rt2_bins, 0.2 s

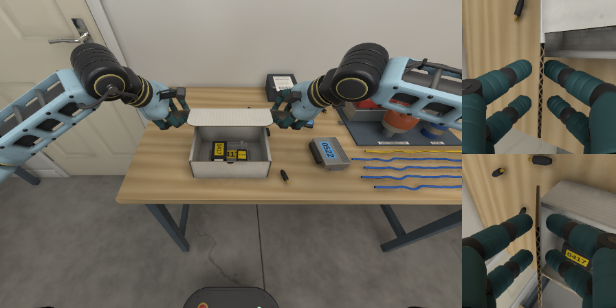R 544 -139 172, 53 31 -79, -83 0 -56, 10, tips 19 -13 131, 19 14 131, -19 14 131, -19 -14 131. L 546 142 172, 53 -31 -79, -83 1 -56, 8, tips 18 11 131, 19 -14 131, -19 -15 131, -19 16 131. Base. Head 0 50. Camera 131 0 498, 64 0 -77, 0 -100 0

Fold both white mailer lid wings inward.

0 128 128 128 128 128 128 252 128 130 128 128 126 128 128 126 128 128 130 128 128 128 128 128 128 128 255 128 125 128 128 130 128 128 129 128 128 126 128 128 128 128 128 128
